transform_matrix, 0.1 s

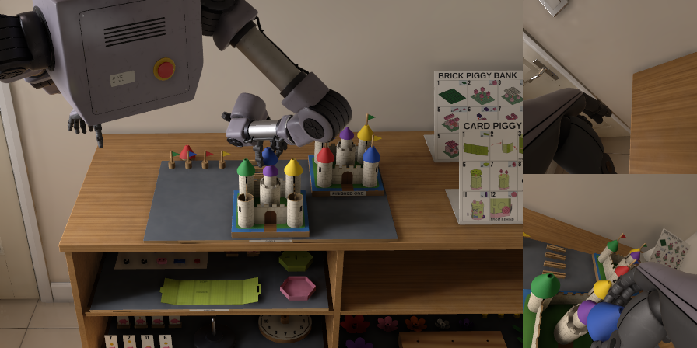R 161 -441 227, 1 0 -100, 40 -92 0, 48, tips 14 14 124, 23 77 125, 5 77 125, -12 42 57, -28 39 52. L 615 -96 184, 0 0 -100, -100 0 0, 96, tips 15 12 123, 26 -105 124, 5 -106 125, -16 -106 122, -40 -102 103. Base. Camera -1360 478 1251, 74 -43 -52, -51 -86 -1
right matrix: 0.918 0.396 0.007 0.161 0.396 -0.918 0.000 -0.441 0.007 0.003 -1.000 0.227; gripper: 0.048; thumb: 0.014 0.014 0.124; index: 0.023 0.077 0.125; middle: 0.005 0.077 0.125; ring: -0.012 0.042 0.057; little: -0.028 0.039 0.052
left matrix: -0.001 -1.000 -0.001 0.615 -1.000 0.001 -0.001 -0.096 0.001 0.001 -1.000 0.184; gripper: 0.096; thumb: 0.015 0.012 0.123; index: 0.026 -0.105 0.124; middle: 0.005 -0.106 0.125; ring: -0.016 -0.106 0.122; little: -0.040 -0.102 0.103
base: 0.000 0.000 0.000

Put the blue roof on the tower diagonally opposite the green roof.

right matrix: 0.981 0.193 0.001 0.126 0.193 -0.981 -0.003 -0.465 0.000 0.003 -1.000 0.238; gripper: 0.032; thumb: 0.015 0.025 0.123; index: 0.023 0.072 0.124; middle: 0.005 0.072 0.124; ring: -0.012 0.043 0.056; little: -0.028 0.040 0.051
left matrix: 0.000 -1.000 -0.001 0.615 -1.000 0.000 -0.001 -0.095 0.001 0.001 -1.000 0.184
